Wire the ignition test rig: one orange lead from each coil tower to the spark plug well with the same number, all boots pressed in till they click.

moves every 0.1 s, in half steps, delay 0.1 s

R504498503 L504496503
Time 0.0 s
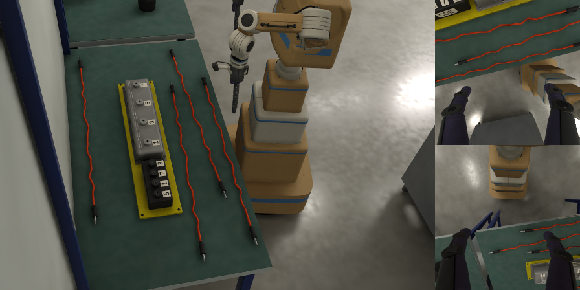C550 R552813687500600500501500400126t500426646i500574647e560732741 L546812573500600500499500600126t500575646i500426647e600726567

R504504503e492518497 L504502503
R502518504e482546495 L502518504e496506515
R501534502e475572494 L501534502e497516521
R502544504e481572493 L501542502e495526518
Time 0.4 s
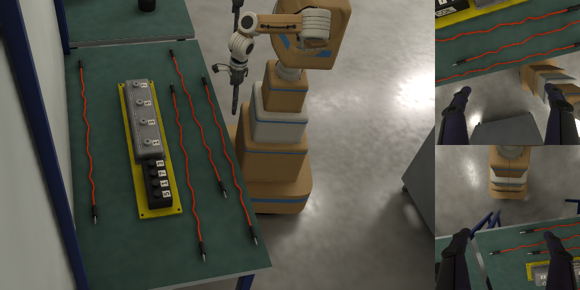C550 R551817687500600500501500400126t500426646i500574647e557740741 L546816573500600500499500600126t500575646i500426647e600728569

R504546503e490558494 L504544503e497530512
R504538500e497544495 L504536503e498528514
R505522502e503528496 L504520503e499520516
Le497506512
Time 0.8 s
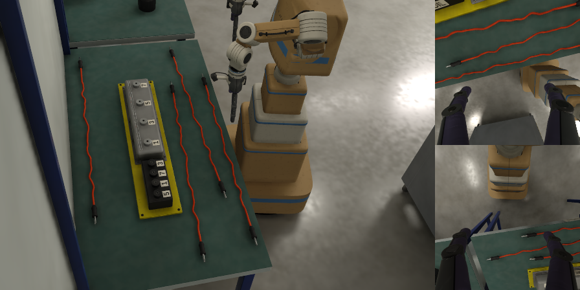C550 R552825687500600500501500400126t500426646i500574647e556750740 L546824573500600500499500600126t500575646i500426647e600733572

hold
hold
R501500502 L503500501
hold
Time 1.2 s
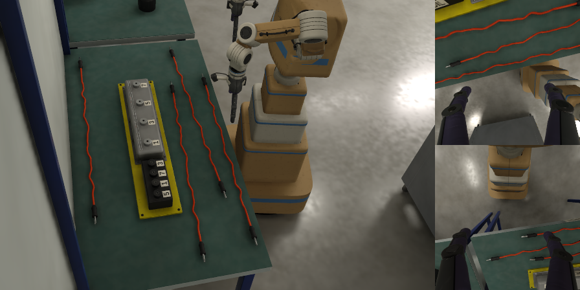C550 R552825687500600500501500400126t500426646i500574647e556750740 L546824573500600500499500600126t500575646i500426647e600733573

B501501501
B506506503
B512514505
B519521508
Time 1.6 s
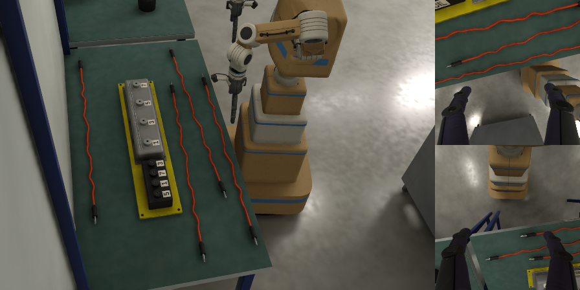C550 R548825683500600500502500400126t500426646i500574647e553750736 L544824569500600500498500600126t500575646i500426647e598733570

B525528512
B530535515
B535540516
B540545518
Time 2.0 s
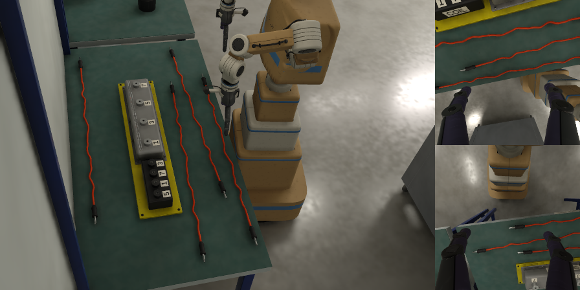C550 R537826667500600500506500400126t500426646i500574647e539750719 L537824552500600500494500600126t500575646i500426647e591733554

B542548520
B545552521
B546553521
B545552521
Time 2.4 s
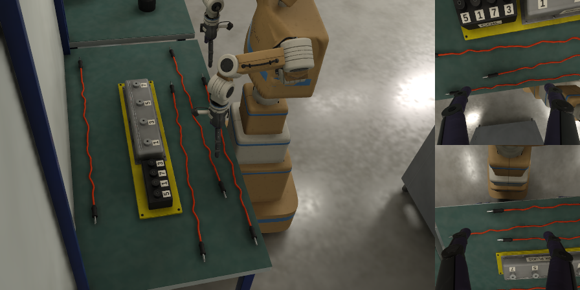C550 R518826636500600500513500401126t500426646i500574647e519750692 L526825521500600500487500599126t500575646i500426647e581733531

B543550521
B541547519
B539544518
B533538516
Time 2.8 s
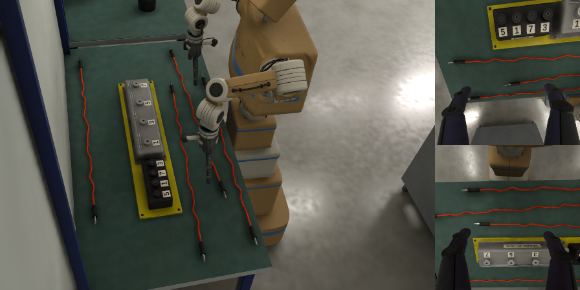C550 R506826613500600500518500402126t500426646i500574647e502750666 L520825499500600500483500598126t500575646i500426647e573733509

B528532513
B523525510
B516518507
B509510504
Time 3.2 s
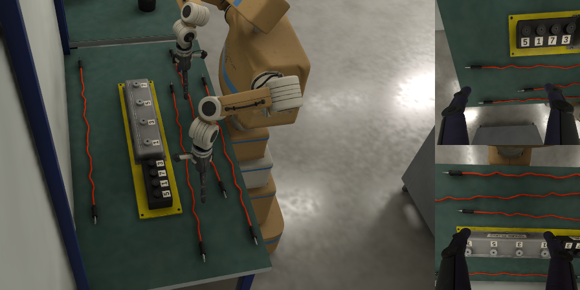C550 R499826598500600500521500402126t500426646i500574647e493750652 L516825485500600500479500598126t500575646i500426647e570733496

hold
hold
hold
hold
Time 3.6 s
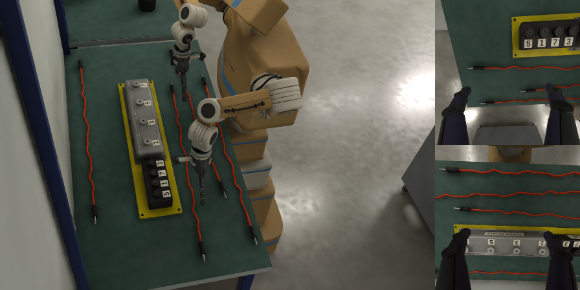C550 R498825598500600500521500402126t500426646i500574647e492750650 L516824484500600500479500598126t500575646i500426647e569733495

hold
hold
hold
hold
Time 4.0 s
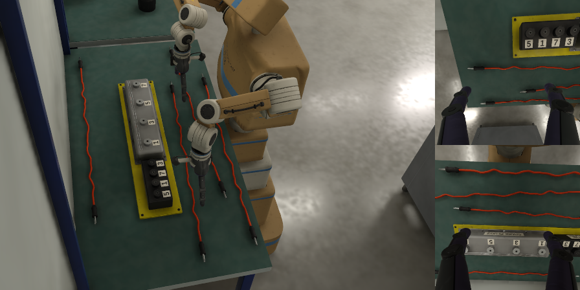C550 R498826597500600500521500402126t500426646i500574647e492750650 L516825484500600500479500598126t500575646i500426647e569733495

R492500506496500502500t500510500i500490500 L502496504502496504500t500489500i500511500
R479502508492498502500t500512500i500488500e491496522 L503496505506492508500t500488500i500512500e520520477
R460506515485496501500t500511500i500489500e483492548 L503496507513486514500t500489500i500511500
R442510519479494501500t500508499i500490499e474496570 L501496511518478520500t500493500i500510500e554544456
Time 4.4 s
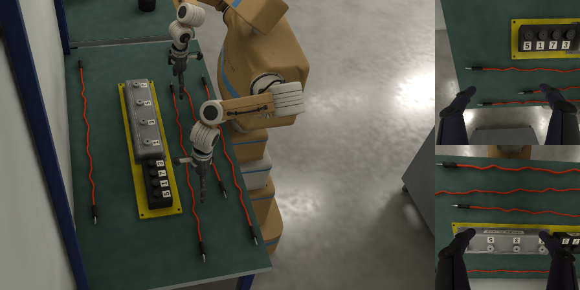C550 R492827599499600493523493403106t500438646i500561647e490749656 L516824485492599507472491596106t500562646i500439647e574737491

R429520523470490503500t500506500i500489500e461516590 L494496514523470524500t500494500i500511500
R422528527464488504500t500505500i500489500 L488498517526464525500t500495500i500511500
R421536529460484508500t500506500i500488500 L482500518526462523500t500494500i500511500
R420542532458484514500t500507500i500489500 L475502517526460523500t500493500i500511500
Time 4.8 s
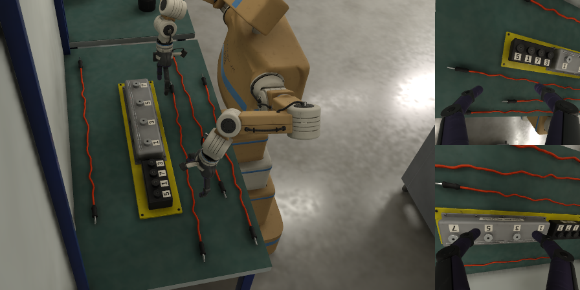C550 R475834603497594467533470411084t500446646i500547647e481757677 L512825488471594520452467581085t500554647i500452647e587749481

R425542534460486519500t500508500i500489500 L468504513527460518500t500492500i500511500
R425544534462488523500t500508500i500488500 L467506509527458516500t500492500i500511500
R427542537467492529500t500508500i500488500 L464508504526456512500t500492500i500512500
R427540542472496534500t500508500i500495500 L461510501525454510500t500493500i500510500
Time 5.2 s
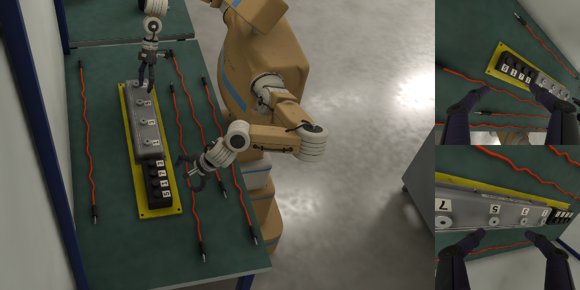C550 R460842609487583446545456422063t500455646i500535647e479772700 L504826489456586526436449558065t500545647i500464647e591763476

R425538547478502537500t500508500i500495500 L460514499524454508500t500493500i500505500
R424534550483508539500t500511500 L458516496524454508500t500489500i500504500
R424530554490514538500t500503500i500493499 L455520495526454508500t500496500
R425526556493520537500t500514497i500477493 L454522493526454508500t500492498i500515496
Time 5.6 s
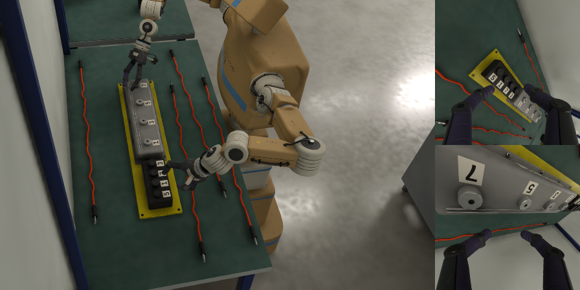C550 R443849619464570438553461425048t500466646i500530647e483785714 L494830488443578525425438523048t500535647i500470647e590773472

R428522557499524534500t500504499i500495499 L454522491524454508500t500495500i500501500
R428520557501526530500t500502500i500506501 L454522491522454509500t500491498i500509497
R429518556502528528500i500512503 L453522489525454510500t500499500i500493501
R435518554503530525500 L453522489526454512500
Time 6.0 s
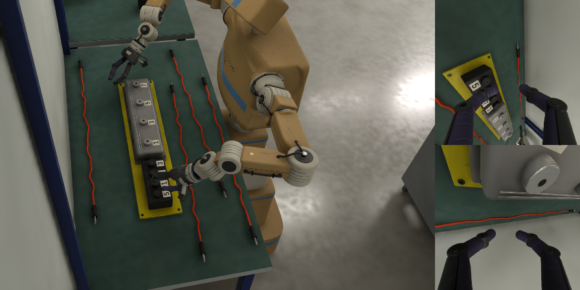C550 R425855632437558449544473414041t500470646i500528646e486793720 L482836485430569516429432481036t500528645i500476645e587783470

R442514546506530522500e496520491 L453520489525456515500t500502501
R445512542505530520500e491518482 L450518489524456517500
R449508533503530516500 L453514485524456517500
R452510530504530513500 L455514484524454517500
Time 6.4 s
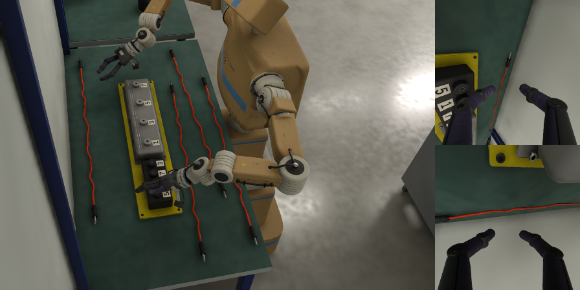C550 R413858641421551467527481406043t500470646i500529646e485797717 L471840482419559504448433447042t500530646i500471646e583793470

R458506523503530512500 L456514483524454517500
R461506521501530511500 L456512483523456516500
R466504516500530509500 L461510483523456516500
R466504512500530509500 L460510482526454516500
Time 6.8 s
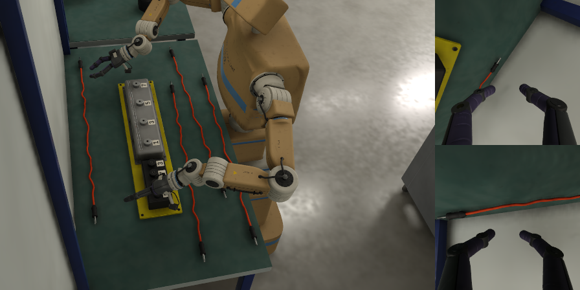C550 R405859646413546483510484402043t500470646i500529646e483801711 L462842478415551489473439426042t500529646i500471646e577807472

R469500508502528508500 L462508481525454515500
R473500509501526506500 L463508482524454513500
R476498509500528504500 L464512484524454513500
R477498511502528504500 L465514488525454510500
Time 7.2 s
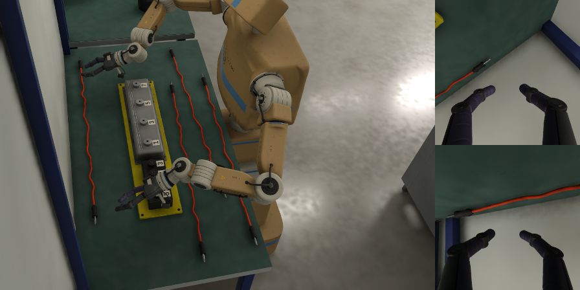C550 R399860648409542501491484402043t500470646i500529646e480806702 L453845473417547470506454411042t500529646i500471646e568820477

R477498513504528503500 L465514492526454508500
R479498517503528501500 L463516498527454505500
R481498525503528496500 L463516502528456502500
R483498533503530492500 L462518509529454501500
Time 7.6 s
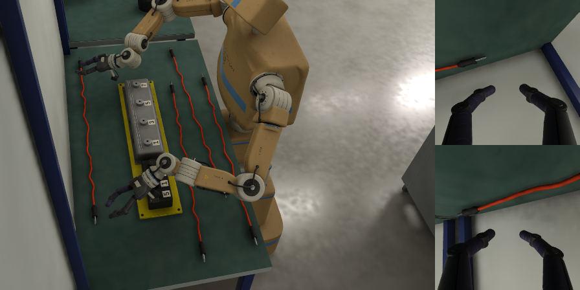C550 R393860653413543523469487406043t500470646i500529646e479811694 L445850472430554453541476412042t500529646i500471646e553829487

R484498541503530488500 L463518516529456500500
R488502548502528481500 L466518521530456497500
R491504560501526475500 L466520525531456494500
R494506565497524470500 L469520528531456494500
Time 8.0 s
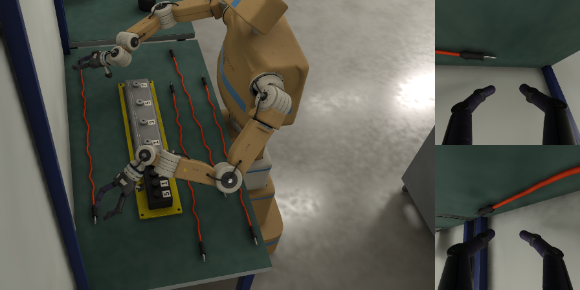C550 R390861664426555540449494414043t500470646i500529646e480815687 L437856476448567447567493426042t500529646i500471646e536830499

R500508564491520467500e492486475 L476522529529458495500
R504508560485516465500e490476478 L483524528527458496500
R506506550482510471500e489472487 L492524524522464494500
R508502534480506476500e490474494 L496520520516472497500
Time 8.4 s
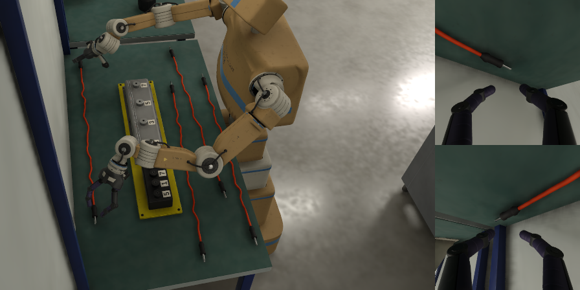C550 R391864676445574539440498420043t500470646i500529646e478811685 L434862481466578448585502447042t500529646i500471646e523825510

R508498521483502484500 L502514513511480499500
R507496510490500489500 L503508507508486498500
R504496505496500495500
hold
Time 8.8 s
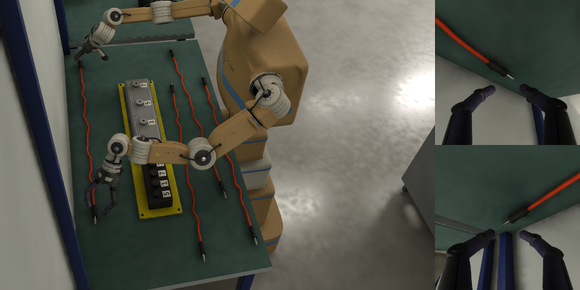C550 R391865677450580534440496420043t500470646i500529646e477809685 L434864482471581449589503455042t500529646i500471646e519823514

L504498500
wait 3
R507494501 L504494500
R509492500 L507494501
R510494502 L507494501
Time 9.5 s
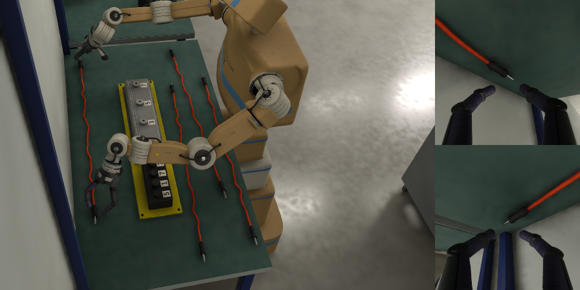C550 R391864677450580534440496420043t500470646i500529646e477809685 L434864482471581449589503455042t500529646i500471646e519823513

hold
R504496500
hold
L503498501t500499500i500501500
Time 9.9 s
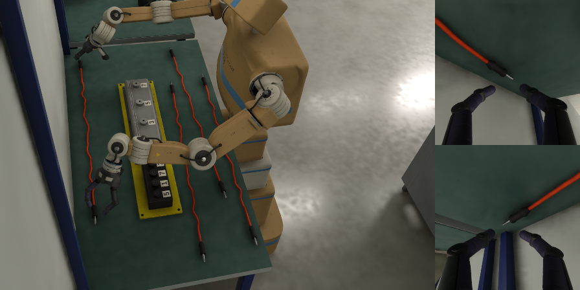C550 R392864677451580534440496420043t500470646i500529646e477809686 L434864482471581449589503455042t500529646i500471646e520823513

R500502500 L500502500
R495508498 L496510500
R490518498 L492520502502498499500
R488526499 L491526500502496499500t500501500
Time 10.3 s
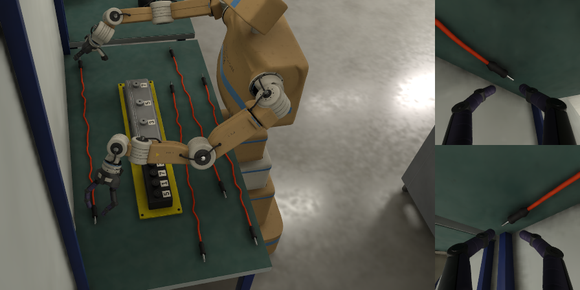C550 R390867677451580534440497420043t500470646i500529646e477808683 L433867482472581449589503455041t500529646i500471646e518822515

R493530499 L494528501
R498528501 L501526502501498502500
R504520500 L505520502
R507510501500500500500 L505512502
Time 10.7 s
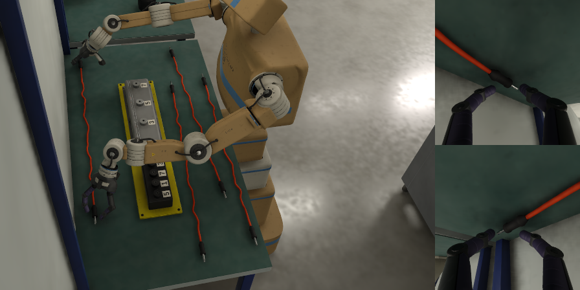C550 R388873677451580534440497420043t500470646i500529646e477809678 L431873482472582449590504457042t500530646i500472646e516821517

R513504500500504500500 L511502504500496500500
R523498502498510501500i500499500 L519498507500490500500t500499500
R538498504496522497500t500504500i500494499 L532496511502480499500t500496499i500505499
R546498504496532495500t500507499i500488498 L541496516505470497500t500493499i500511498
